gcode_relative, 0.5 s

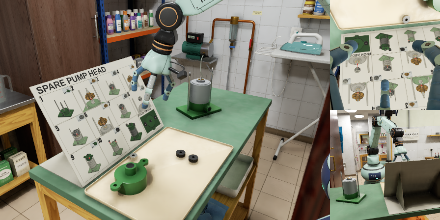R 583 172 992, 27 7 -96, 54 81 21, 102, tips 0 -59 146, 51 30 147, -51 30 147. Base. Camera 147 805 1296, 46 -78 -42, -86 -51 1

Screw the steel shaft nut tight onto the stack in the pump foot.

G91 G1 X3.2 Y80.8 Z-81.2 A-4.2 B14.3 C3.4 S103.3
